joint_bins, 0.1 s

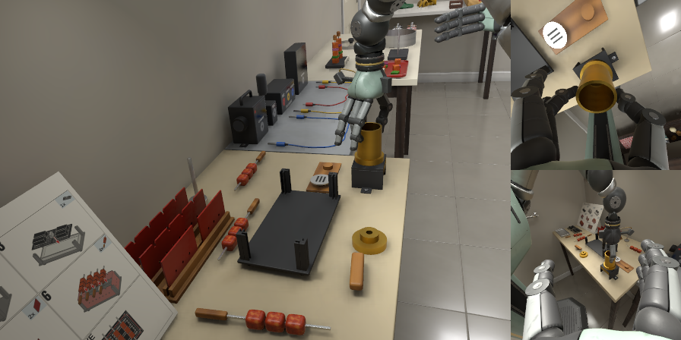R joints -20 57 52 132 -63 50 157, 364 -246 314, 22 96 -16, 97 -22 2, 126, tips 0 -75 145, 23 74 147, 0 74 147, -23 74 147. L joints 138 -6 -139 103 -29 37 -83, 482 -18 133, -1 1 -100, -18 -98 0, 49, tips 0 35 144, 23 -78 145, 0 -32 146, -23 -77 145. Torso joints 715. Base. Camera 28 764 515, 66 -60 -46, -71 -69 -12

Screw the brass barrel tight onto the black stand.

128 128 128 128 128 128 128 255 128 128 128 128 128 128 128 128 128 128 128 128 128 128 128 128 128 128 85 69 128 134 130 128 128 128 128 120 132 128 128 128 128 128 128 128
